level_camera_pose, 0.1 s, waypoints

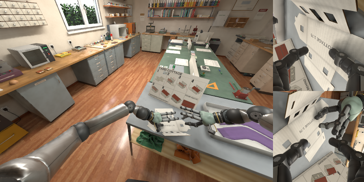R 320 526 328, -77 59 25, -57 -81 16, 40, tips 0 -30 146, 23 103 129, 0 28 146, -23 103 129. L 205 600 356, 76 64 8, -64 77 -6, 40, tips 0 30 144, 23 -101 130, 0 -28 146, -23 -101 130. Base. Camera 1498, 0 64 77, 100 0 0
R580632332423559525443419516040t500500500i500500500m500500500r500500500 L551650339576564508436577494040t500500500i500500500m500500500r500500500 B500500500

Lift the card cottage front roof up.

R580634341422557526445418517039t500500499i500500501 L551653339577564507436577495059t500519501i500498499m500499500r500498499 B500499501
